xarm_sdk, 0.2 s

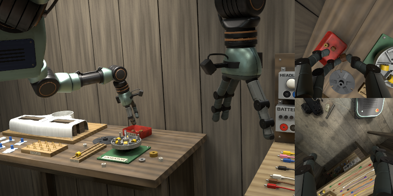R 447 -431 1121, 0 0 -100, 0 100 0, 126, tips 0 -75 146, 12 74 147, -12 74 147. L 550 487 898, 28 8 -96, -41 -89 -19, 23, tips 0 14 145, 12 -41 146, -12 -12 147. Base. Camera 28 -982 1323, 37 91 -21, 92 -39 -7
right.set_servo_cartesian([447.2, -430.6, 1121.1, 179.9, -0.1, -180.0])
right.set_gripper_position(850)
right.move_thumb(0.0, -74.9, 145.6)
right.move_index(11.5, 73.6, 146.7)
right.move_middle(-11.5, 73.6, 146.7)
left.set_servo_cartesian([550.3, 486.9, 897.6, -168.5, -12.8, -27.5])
left.set_gripper_position(157)
left.move_thumb(0.0, 13.7, 145.3)
left.move_index(11.5, -41.1, 146.2)
left.move_middle(-11.5, -12.4, 147.2)
base.move(0.0, 0.0, 0.0)

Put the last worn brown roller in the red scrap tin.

right.set_servo_cartesian([447.2, -430.9, 1121.0, 179.9, 0.0, -180.0])
left.set_servo_cartesian([569.8, 537.9, 896.0, -162.4, -16.4, -32.6])
left.set_gripper_position(56)
left.move_thumb(0.0, 10.4, 144.1)
left.move_index(11.5, -41.4, 146.3)
left.move_middle(-11.5, -6.8, 145.2)
